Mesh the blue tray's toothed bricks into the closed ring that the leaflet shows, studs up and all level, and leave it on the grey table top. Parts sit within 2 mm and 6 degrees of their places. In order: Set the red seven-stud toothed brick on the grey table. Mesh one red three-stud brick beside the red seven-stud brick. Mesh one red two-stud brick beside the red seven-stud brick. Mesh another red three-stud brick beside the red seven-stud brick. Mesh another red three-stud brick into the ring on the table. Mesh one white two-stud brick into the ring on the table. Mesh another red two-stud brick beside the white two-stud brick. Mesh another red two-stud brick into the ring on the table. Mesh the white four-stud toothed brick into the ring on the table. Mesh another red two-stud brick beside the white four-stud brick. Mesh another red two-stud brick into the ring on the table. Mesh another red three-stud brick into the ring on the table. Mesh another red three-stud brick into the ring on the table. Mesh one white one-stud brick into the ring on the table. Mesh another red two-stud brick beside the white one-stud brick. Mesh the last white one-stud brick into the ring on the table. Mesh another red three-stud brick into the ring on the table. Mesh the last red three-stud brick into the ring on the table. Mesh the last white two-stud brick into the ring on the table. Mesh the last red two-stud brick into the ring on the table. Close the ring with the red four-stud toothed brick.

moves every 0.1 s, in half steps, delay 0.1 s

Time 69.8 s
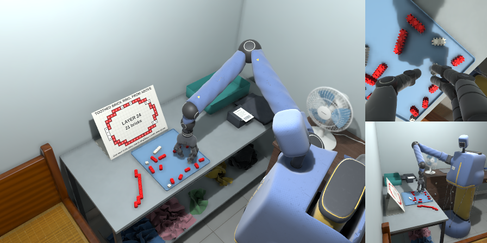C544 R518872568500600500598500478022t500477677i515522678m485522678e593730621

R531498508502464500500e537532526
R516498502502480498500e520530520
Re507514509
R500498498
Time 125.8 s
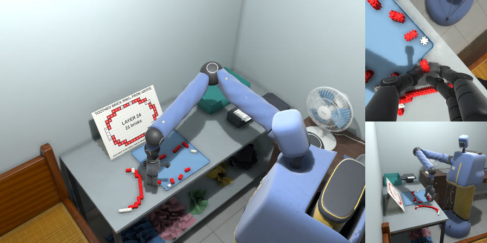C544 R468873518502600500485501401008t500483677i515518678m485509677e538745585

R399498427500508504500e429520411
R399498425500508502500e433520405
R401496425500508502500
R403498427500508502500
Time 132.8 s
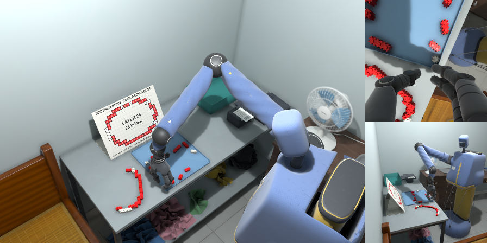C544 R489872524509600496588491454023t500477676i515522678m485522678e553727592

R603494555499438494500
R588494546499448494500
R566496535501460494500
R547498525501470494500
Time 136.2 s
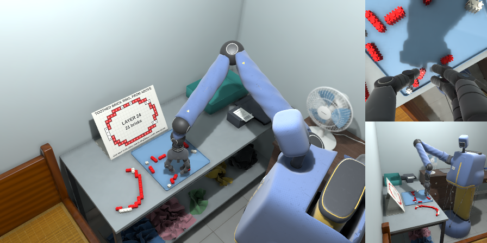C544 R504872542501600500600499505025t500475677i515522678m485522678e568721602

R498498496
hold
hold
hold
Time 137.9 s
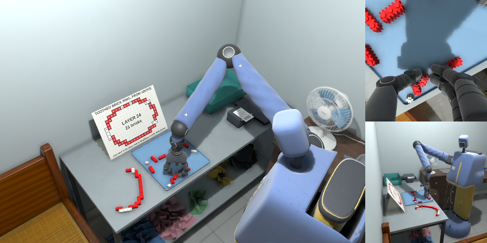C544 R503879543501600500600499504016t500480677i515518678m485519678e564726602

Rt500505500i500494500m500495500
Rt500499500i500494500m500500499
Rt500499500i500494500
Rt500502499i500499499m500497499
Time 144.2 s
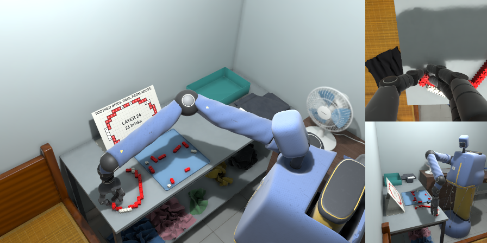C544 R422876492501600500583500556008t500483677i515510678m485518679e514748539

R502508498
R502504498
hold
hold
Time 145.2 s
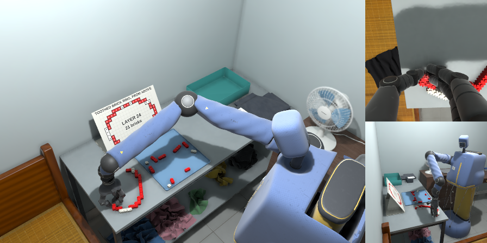C544 R422879492501600500583500556008t500483677i515510678m485518679e514749539

R502504498
hold
R502500500500504500500
R502498500500508500500t500502499m500497499
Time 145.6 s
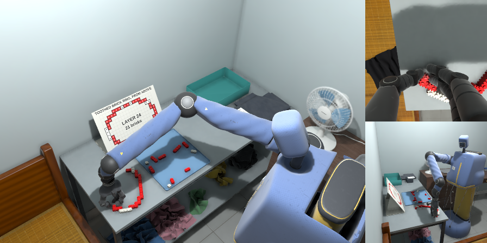C544 R422880492501600500583500556008t500483677i515510678m485518679e513750539

Rt500501500m500499500
R502498500500504500500t500499500i500501500m500501500
Rt500498500i500503500m500502500
Rt500496500i500504500m500503500
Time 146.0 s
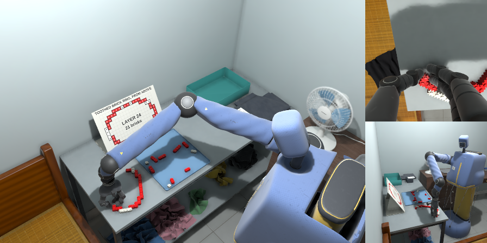C544 R422880492501600500585500552009t500483677i515510678m485518679e513751539

Rt500495500i500505500m500505500
Rt500493499i500509500m500506499
Ri500508500m500506499
Rt500498500m500502500
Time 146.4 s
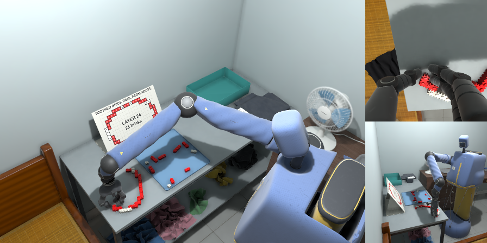C544 R422880492501600500586500552021t500477677i515517678m485524678e513751539

Rt500501500m500498500
hold
Ri500501500m500497500
hold
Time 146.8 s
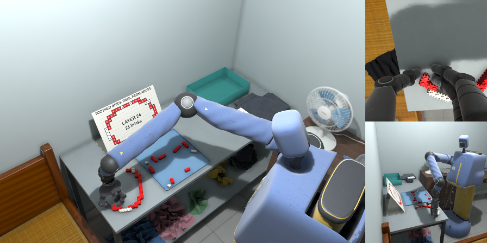C544 R422880492501600500586500552024t500476676i515521678m485524678e513751539

hold
R502488500
R502478500
R502468500
R504464502
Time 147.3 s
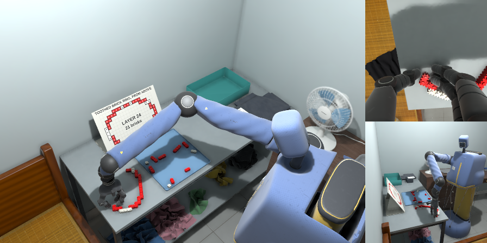C544 R422878492501600500586500552023t500476676i515522678m485522678e514749540

R514470517500508500500
R528482535500520500500
R545490561500532498500
R562492579500542498500
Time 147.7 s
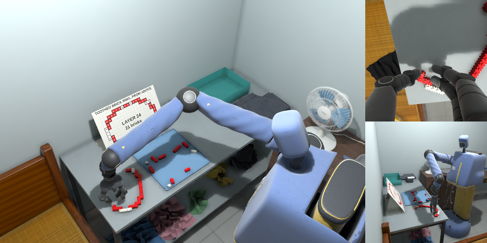C544 R426873497500600500590500543023t500476676i515522678m485522678e518746549

R571494594500550498500
R576496600500552498500
R578498602500554498500
R580500601502556498500e564508603
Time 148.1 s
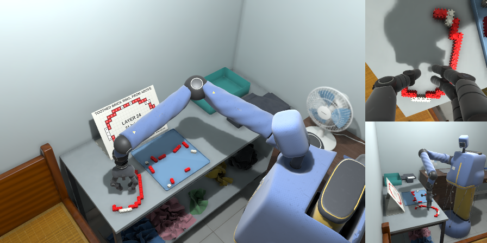C544 R438872514501600500599499514023t500476676i515522678m485522678e526746567

R578498602502556496500e568508597
R578498602500554496500e571510592
R578498602500554496500
R576498602500554496500
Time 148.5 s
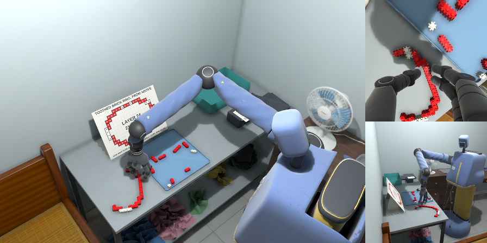C544 R455872536502600499596498474023t500476676i515522678m485522678e542747590

R576496600500554498500
R576496600500554498500e583514575
R569496589502550498500e576508562
R557496576502542496500e564504547
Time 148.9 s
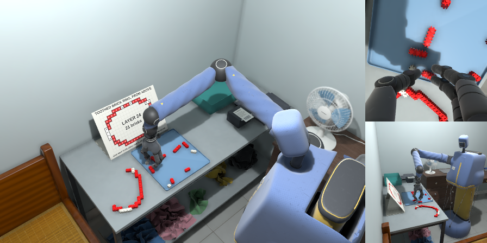C544 R470872558502600498579497438023t500476676i515522678m485522678e560750608

R545496555500532496500e548494531
R533496541500522498500e532478514
R516496520e517476504
R505496506500504500500e504490500
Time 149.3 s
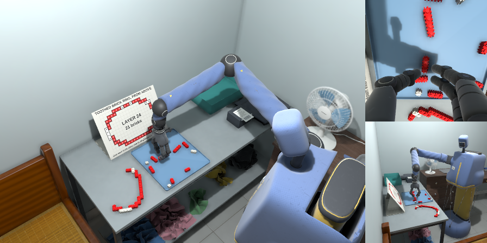C544 R480872572503600497561496421023t500476676i515522678m485522678e572748616

Re496504498
hold
R500500496
R502510496
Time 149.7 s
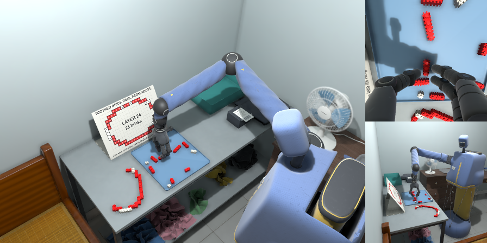C544 R481872573503600497559496420023t500476676i515522678m485522678e572746616

R501520494
R499526494
R498524496
R500518498
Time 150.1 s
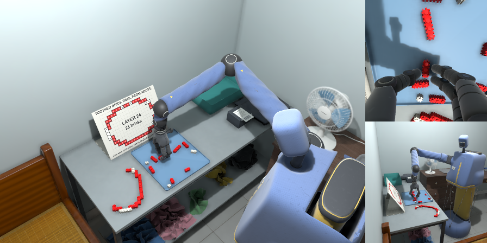C544 R481876572503600497560496420023t500476676i515522678m485522678e571749616

R500512498
hold
R502500498
Rt500504500i500497500m500496500
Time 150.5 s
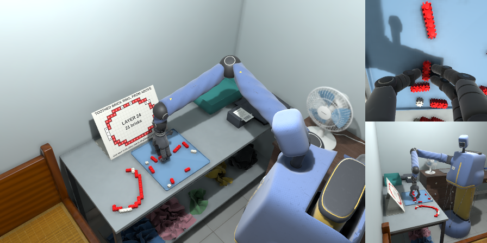C544 R481879572503600497560496420023t500476676i515522678m485522678e571751616

Ri500496500m500495500
Rt500504500m500495500
Rt500504500i500496500m500495500
Rt500501500i500500501m500499500
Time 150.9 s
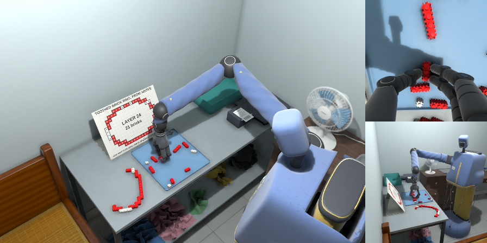C544 R481879572503600497560496420017t500480677i515519678m485518678e571751616

Rt500503499i500499500m500498499
R500498498i500499499
Rt500504499i500496499m500496499
Rm500496499
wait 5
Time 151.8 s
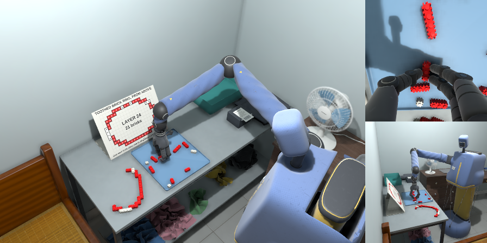C544 R481879573503600497560496420015t500480677i515518678m485518678e571751616

R500496498
R500492498
R500486498
R502476496
R502470496
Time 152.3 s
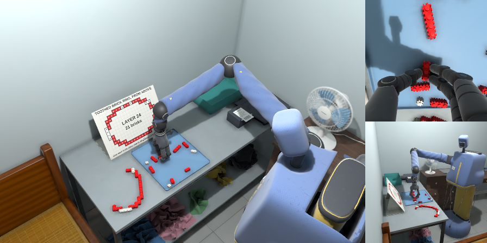C544 R481878573503600497560496420015t500480677i515518678m485517678e571750616

R500468498
R500472498
hold
R502494498
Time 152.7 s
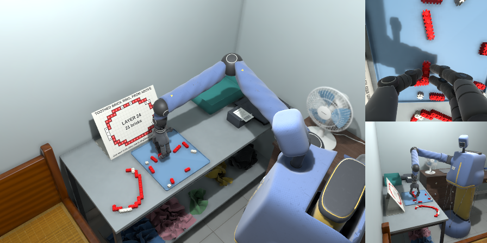C544 R481872573502600497560496420015t500480677i515518678m485517678e572747616

hold
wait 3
R500496496
hold
hold
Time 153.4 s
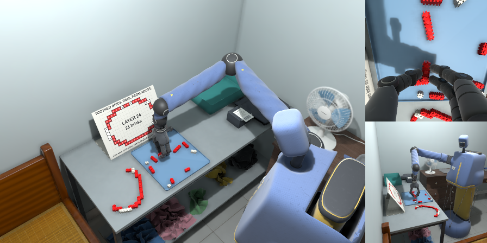C544 R481872572503600497560496420015t500480677i515518678m485517678e572747616

R500498496
hold
hold
R488498481500512500500
R471498461500528500500e465510480
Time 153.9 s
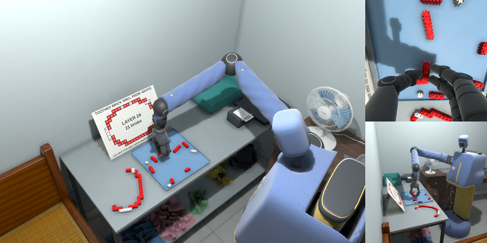C544 R480872572503600497559496419015t500480677i515518678m485517678e571747616

R450500435502544500500
R437498421502556500500
R427500406500568500500e424536452
R422500400500574502500e418508435
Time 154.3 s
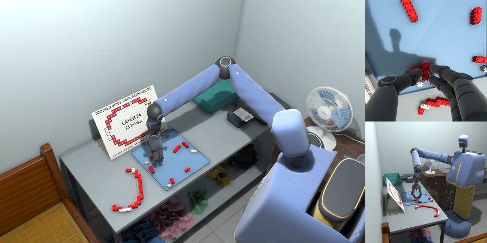C544 R471872561502600497534496406015t500480677i515518678m485517678e562750610

R422498398500576502500e417504427
R419494395502576502500e419516425
R420498397500576502500e420510417
R420498397500576502500e421508410
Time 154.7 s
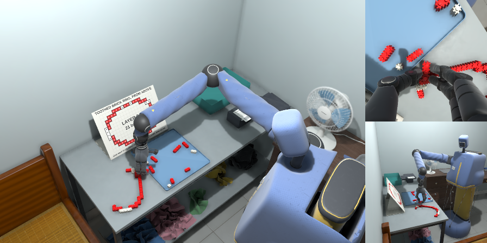C544 R455872540500600497480497402015t500480677i515518678m485517678e545752595

R420498397500576502500e423520408
R422498396500576502500e426514400
R420498397500576502500e429514393
R420496399500574502500e433524391
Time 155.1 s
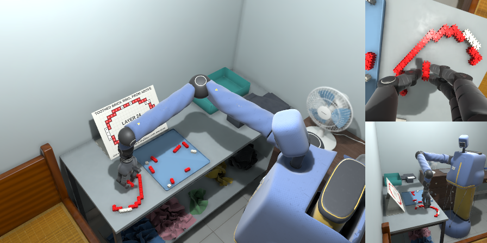C544 R438873518499600498431498427015t500480677i515518678m485517678e528754574

R429502408500568500500e441518390
R438504421502558502500e452514399
R455504441502544502500e465522424
R469504459500530502500e478526452
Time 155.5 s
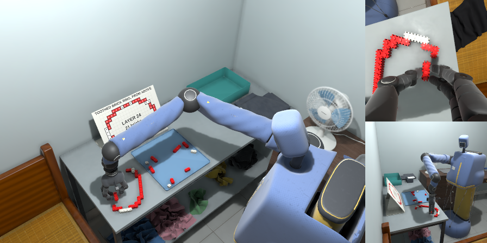C544 R423873499499600499405499468015t500480677i515518678m485517678e516756551

R484502480500516502500
R497500492500506502500
hold
hold
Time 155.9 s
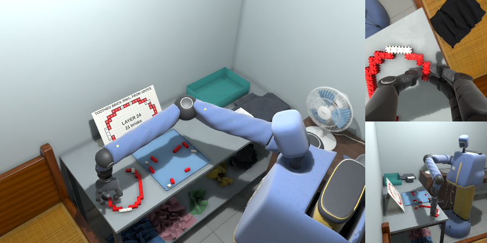C544 R419874493498600500402498483015t500480677i515518678m485517678e513760544

R502496500
hold
hold
R502496502
hold
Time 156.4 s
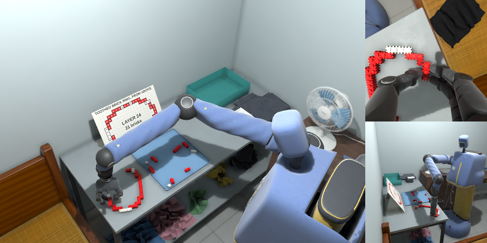C544 R419874493498600500402498482015t500480677i515518678m485517678e513759545

hold
R502498498
hold
R502500498
R502504498502498498500
R502508498502498496500
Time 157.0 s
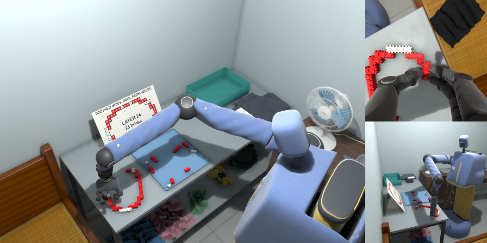C544 R419874493498600500402498482015t500480677i515518678m485517678e513759545

R500510498
R500508500
R502508500
R502506500
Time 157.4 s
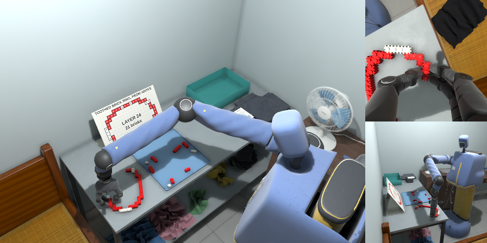C544 R418877493500600500402500482015t500480677i515518678m485517678e512761543

hold
hold
hold
hold
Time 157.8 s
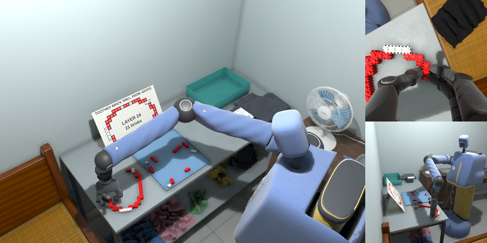C544 R418877493500600500402500482015t500480677i515518678m485517678e512762543

R502502498
R502506500
R502508500
R502506500
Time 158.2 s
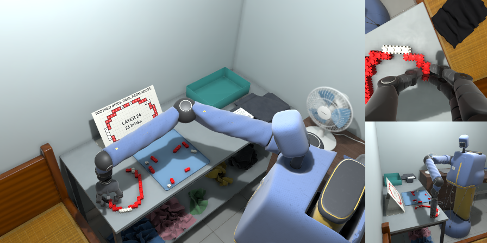C544 R418879493500600500402500482015t500480677i515518678m485517678e512762543

R502504498
R502502498
R504500500
Rt500503499i500498499m500498500
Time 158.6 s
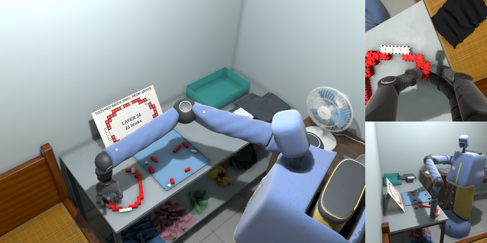C544 R419880493500600500402500482015t500480677i515518678m485517678e512763543

Rt500501500i500499500m500499500
Rt500499500i500501500m500501500
Rt500498500i500502500m500502500
Rt500496500i500504500m500504500
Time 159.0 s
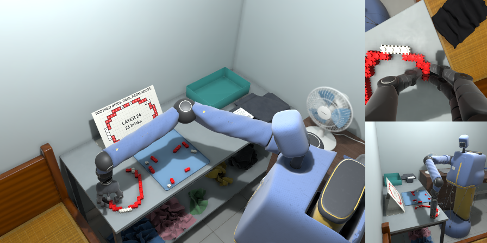C544 R419880493500600500402500482017t500479677i515519679m485518679e512763543

hold
Rt500498500
Rt500500499m500501499
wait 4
R502490500
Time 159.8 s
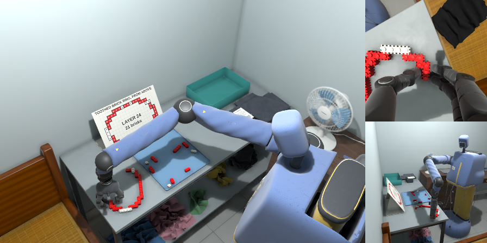C544 R419880493500600500402500482023t500476676i515522679m485522678e512763543

R502480500
R502468498
R504464502
R516472516500498502500
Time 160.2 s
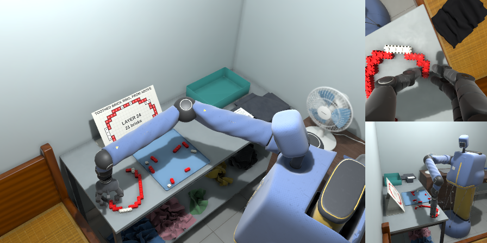C544 R419875493500600500402500482023t500476676i515522679m485522678e513760543

R530482533500494502500e522482550
R549488555498488504500e533478577
R563492571498486504500e550478603
R574496586497484506500e562486620
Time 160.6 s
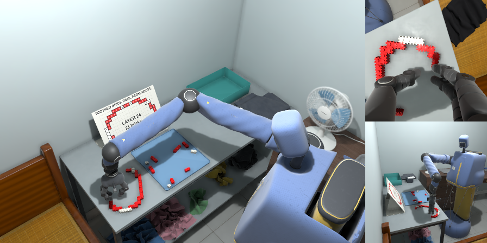C544 R426873502497600500403498476023t500476676i515522679m485522678e517756553

R581496591496482504500e572486623
R583494591496482504500e578488618
R583492591496482504500e584490613
R583494591496482504500e589492609
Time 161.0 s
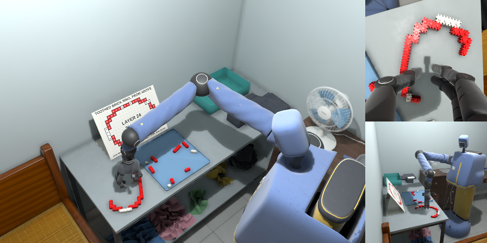C544 R442872521493600498407492464023t500476676i515522679m485522678e532752579

R581492591496482504500e590492598
R574492582496484502500e584494583
R562492569498486502500e574496568
R546494549498488502500e556500548
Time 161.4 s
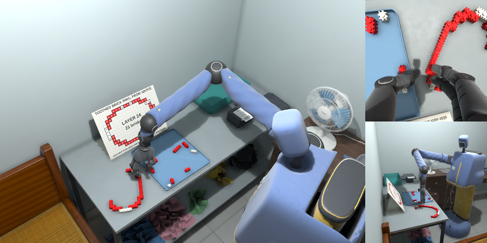C544 R458871540490599494413488453023t500476676i515522679m485522678e551749600

R532496535498492500500e540502534
R518498518
hold
hold
